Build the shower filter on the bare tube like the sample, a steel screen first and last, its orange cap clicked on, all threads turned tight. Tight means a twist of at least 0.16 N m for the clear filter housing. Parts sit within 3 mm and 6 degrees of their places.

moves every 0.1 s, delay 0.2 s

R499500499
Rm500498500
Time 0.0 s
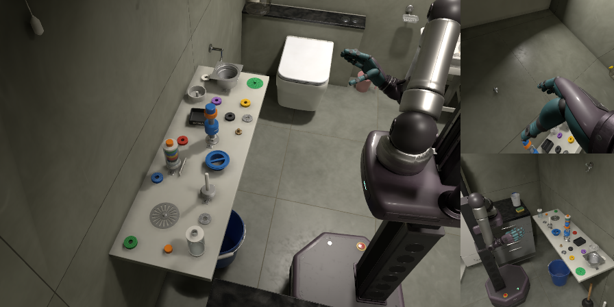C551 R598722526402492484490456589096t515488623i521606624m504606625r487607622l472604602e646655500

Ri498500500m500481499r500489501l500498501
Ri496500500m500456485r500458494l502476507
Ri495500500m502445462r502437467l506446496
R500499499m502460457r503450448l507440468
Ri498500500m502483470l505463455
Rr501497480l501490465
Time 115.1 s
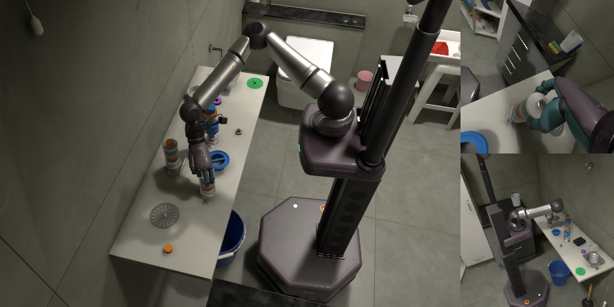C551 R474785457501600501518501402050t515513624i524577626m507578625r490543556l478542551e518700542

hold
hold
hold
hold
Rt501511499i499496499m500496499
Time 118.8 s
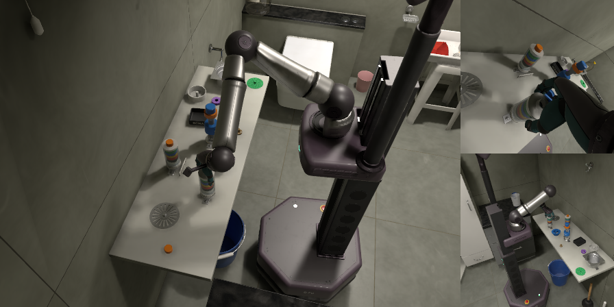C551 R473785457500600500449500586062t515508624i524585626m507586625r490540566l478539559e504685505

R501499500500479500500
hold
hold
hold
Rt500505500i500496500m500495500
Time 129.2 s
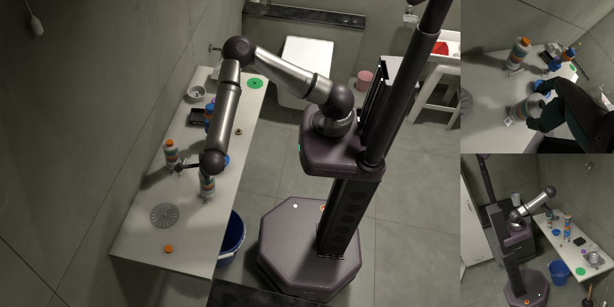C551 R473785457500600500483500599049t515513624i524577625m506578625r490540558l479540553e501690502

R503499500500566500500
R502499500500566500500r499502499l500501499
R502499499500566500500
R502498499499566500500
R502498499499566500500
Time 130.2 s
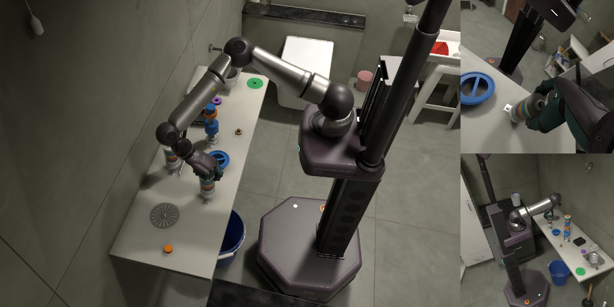C551 R474786457500600501595500469050t516512624i524577625m507577625r490543556l478542551e503699519

R501498499499547500500e528507541
R501498499499538500500
R501498499500531500500
R501498500500527500500
R500498500500526501500
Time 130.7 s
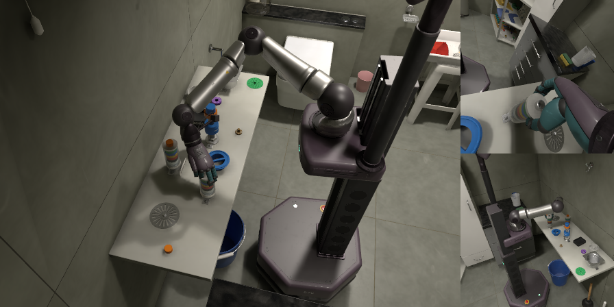C551 R474786456500600500545500411050t515512624i524576625m506577625r490543556l478542551e515703540

R500498500500526501500
R500498500500524501500t505521497m499491498
R500498500500518500500
R500498500500513500500
R500498500500510500500
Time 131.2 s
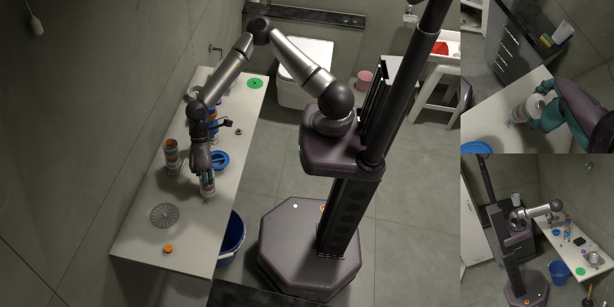C551 R474786456500600500508500400049t512512624i525576625m507577625r490543556l478542551e521696543

R500498500500510501500t507521497i497492499m500490498
R500498500500510501500
R500498500500508501500
R500498500500505500500t508521497i498491498
hold
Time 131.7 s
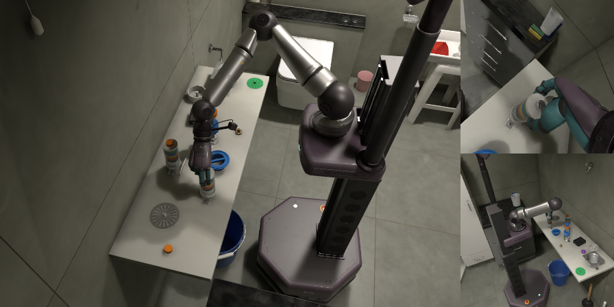C551 R474786456500600500491500400050t513512624i524576626m507577626r490543556l478542551e523692543

hold
Rt507516498i498494499m499492498
Rt503505500i499498500m500497500
Rt500499500i500501500m500501500
Rt500497500i500503500m500503500
Rt500496500i500505500m500505500
R502499500t501493500i499511500m500509500r500498504l501498503
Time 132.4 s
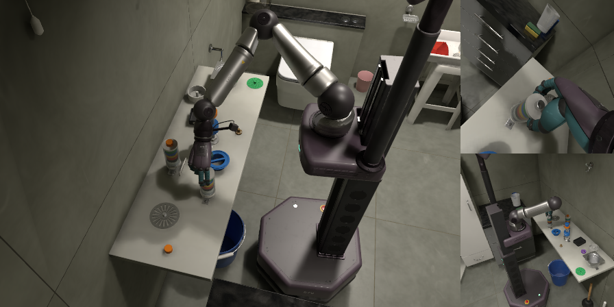C551 R474785456500600500488500401052t512511624i525577626m507578626r490543556l478542551e523691543

Rt502496500i499508500r500499504l500499503
Rt502499500r500498507l501498506
R501500500500498500500m499501500l500499504
R501499500500490500500t501501500r500500504l500500503
R501499500500478500500t501501500r500500502l500500502
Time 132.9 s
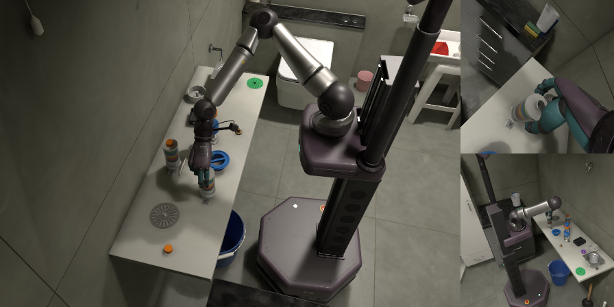C551 R474785456500600500487500401067t514505624i524588626m507587626r490541562l478540556e523690543

R501499500500461500500r500500502l501499502
R501500500500448500500l501499502
R501500500500440500500r500500501
R501500500500437500500
R501499500500436500500
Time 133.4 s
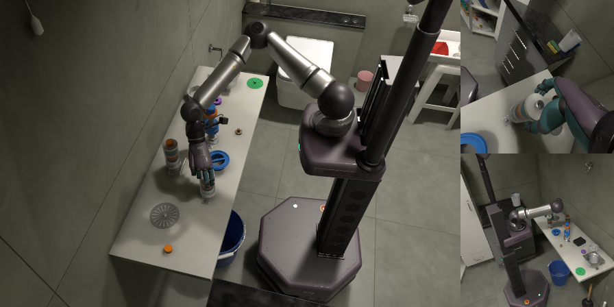C551 R474785456500600500533500406066t515506624i524588625m506587626r490540565l479539559e518700543

R501499499501436500500
R501499499501436500500
R501500500501436500500
R501499500501436500500
R501499500501436500500e484490455
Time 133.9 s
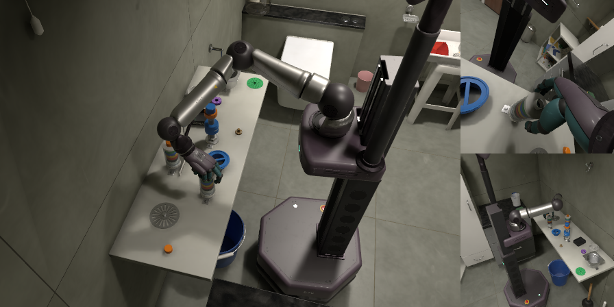C551 R474785456499600499596500471066t515506624i524588625m506587626r490540566l479539560e504709526

R501499500501436500500e490472453
R501499500501438500500e496460454
R501498500501445500500e500462462
R501497501501455500500
R501491502501471500500
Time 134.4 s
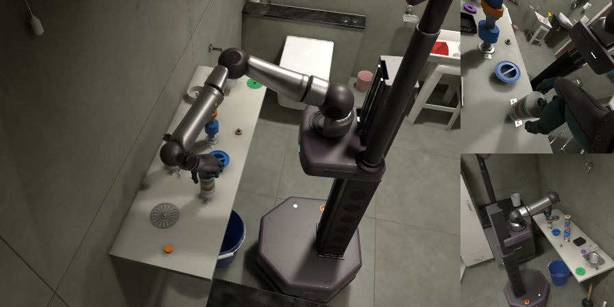C551 R474786456500600499585500553066t515506624i524588625m506587626r490540566l479539560e498702506

R501484502
R499471502500493501500e510471494
R498463501500493501500e513465492
R494463495501488502500e512467486
R490470487502483503500e509475479
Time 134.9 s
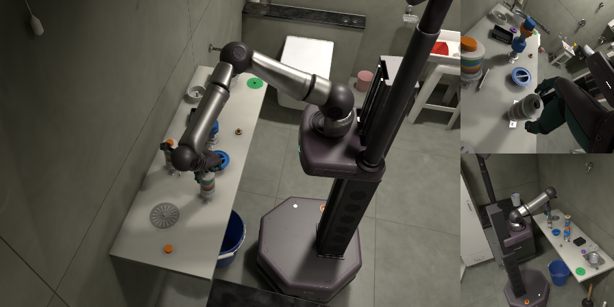C551 R473779457500600500554500584066t515506624i524588625m506587626r490540566l479539560e500692500

R487481478502479503500e505482471
R485489473501478504500e502489469
R485498471501477504500
R485504472501477504500
R486508473501477504500
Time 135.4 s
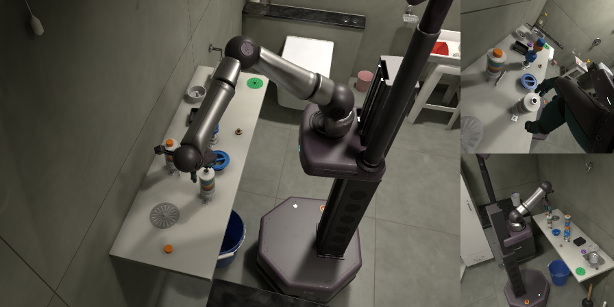C551 R469769450496600502533500594066t515506624i524588625m506587626r490540566l479539560e504681491

R487511473500478505500
R488515473500478505500
R488517474500477505500
R488518474499477505500
R488519474499477505500
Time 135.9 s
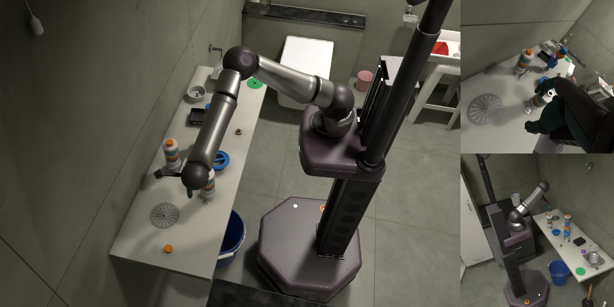C551 R462773438490599500500500600066t515506624i524588625m506587626r490540566l479539560e502683482

R489519475498477505500
R488520475499477505500
R488519475498477504500
R488520475498478504500
R487520475497478504500
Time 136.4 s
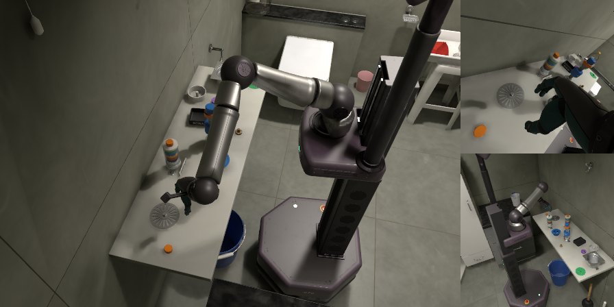C551 R456782425484598494463500593066t515506624i524588625m506587626r490540566l479539560e501686476

R487520475497478504500
R487520474497477504500
R487520475497477504500
R487521476497478504500
R488521477496479503500
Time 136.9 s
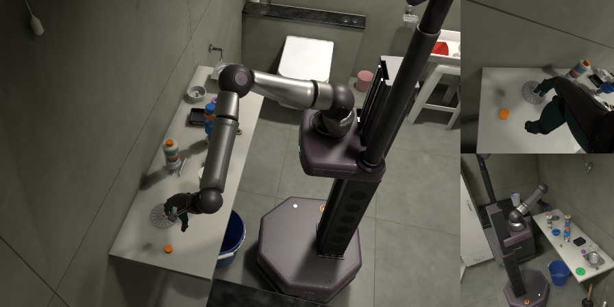C551 R450791413482597485435500576066t515506624i524588625m506587626r490540566l479539560e499692472

R490519481497483503500
R492518485497488502500
R495513491498493501500
R497509495
hold
